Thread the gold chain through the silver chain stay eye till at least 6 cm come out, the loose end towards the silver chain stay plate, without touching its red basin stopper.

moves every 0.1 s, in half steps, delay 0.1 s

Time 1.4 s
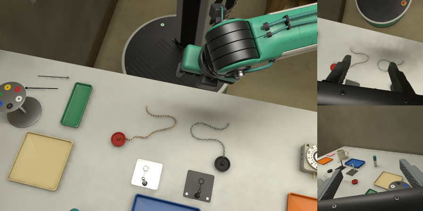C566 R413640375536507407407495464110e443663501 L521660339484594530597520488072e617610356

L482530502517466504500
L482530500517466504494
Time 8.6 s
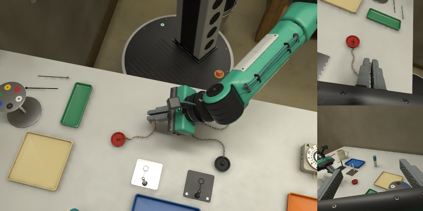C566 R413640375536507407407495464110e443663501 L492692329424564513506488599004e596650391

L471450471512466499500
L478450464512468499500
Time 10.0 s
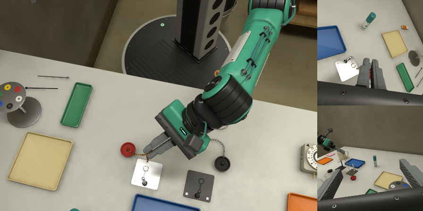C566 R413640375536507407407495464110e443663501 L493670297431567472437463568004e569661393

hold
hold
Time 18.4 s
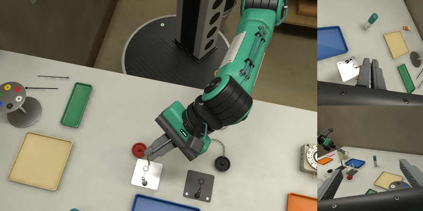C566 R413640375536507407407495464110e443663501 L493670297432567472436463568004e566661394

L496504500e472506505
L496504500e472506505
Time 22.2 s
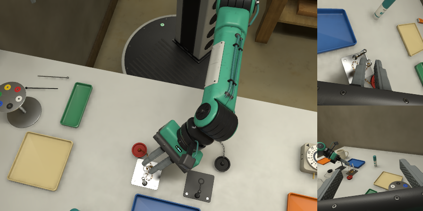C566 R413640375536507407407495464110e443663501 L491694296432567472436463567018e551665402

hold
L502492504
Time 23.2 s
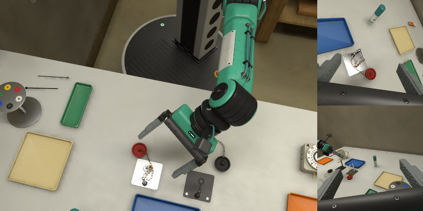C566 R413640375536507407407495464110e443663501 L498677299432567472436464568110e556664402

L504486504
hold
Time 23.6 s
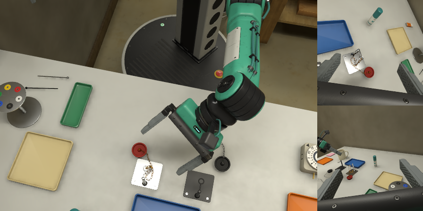C566 R413640375536507407407495464110e443663501 L500673299432567472436464568110e557664402

hold
hold
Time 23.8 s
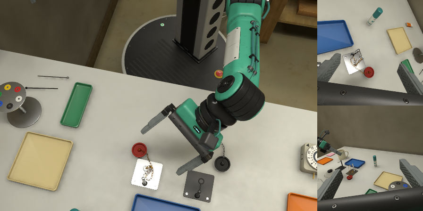C566 R413640375536507407407495464110e443663501 L500673299432567472436464568110e557664402

hold
hold
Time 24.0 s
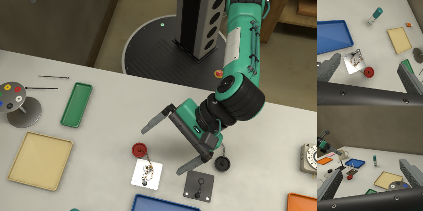C566 R413640375536507407407495464110e443663501 L500673299432567472436463568110e557664402

hold
hold
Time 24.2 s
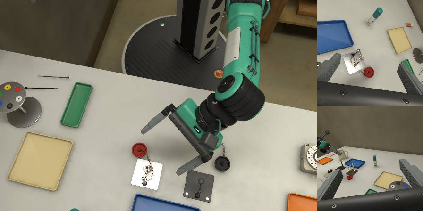C566 R413640375536507407407495464110e443663501 L500673299432567472436463568110e557664402

done
